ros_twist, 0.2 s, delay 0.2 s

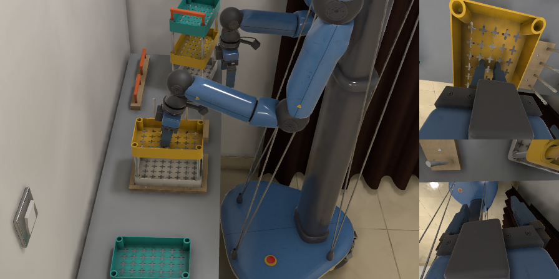R 230 -210 161, 0 0 -100, 0 -100 0, 94. L 470 77 155, 20 -4 -98, -18 -98 0, 22. Base. Camera 532 1216 1264, -12 -71 -70, -99 14 3

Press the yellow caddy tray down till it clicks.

right_twist: {linear: {x: 0.000, y: 0.000, z: 0.000}, angular: {x: 0.00, y: 0.00, z: 0.00}}
right_gripper: {position: 0.094}
left_twist: {linear: {x: -0.004, y: 0.002, z: -0.021}, angular: {x: 0.00, y: 0.00, z: 0.00}}
left_gripper: {position: 0.022}
cmd_vel: {linear: {x: 0.000, y: 0.000}, angular: {z: 0.00}}
